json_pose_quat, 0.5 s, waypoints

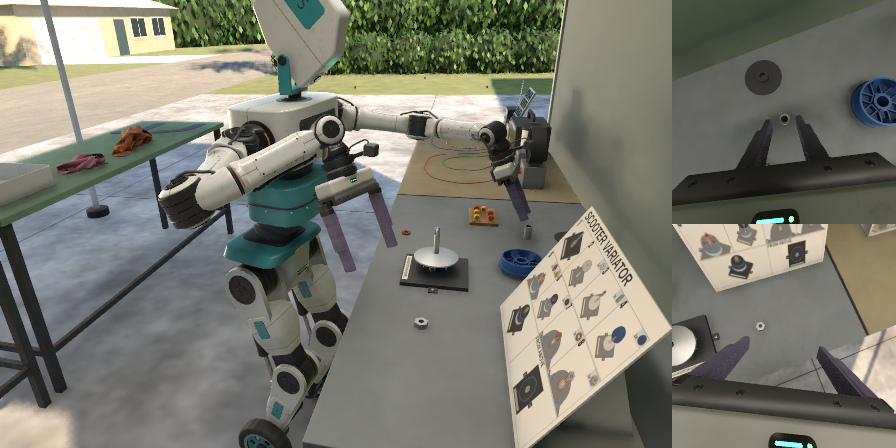R 449 -353 190, 41 -11 -91, -27 -96 0, 126. L 685 265 79, 44 -1 -90, -1 -100 0, 44. Base. Camera 781 -1136 625, -43 81 -40, 89 45 -3
{"right": {"position": [0.449, -0.353, 0.190], "rotation": [0.027, 0.967, -0.132, 0.214], "gripper": 0.126}, "left": {"position": [0.685, 0.265, 0.079], "rotation": [0.002, 0.974, -0.004, 0.225], "gripper": 0.044}, "base": [0.000, 0.000, 0.000]}

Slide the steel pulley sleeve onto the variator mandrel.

{"left": {"position": [0.696, 0.263, 0.033]}}
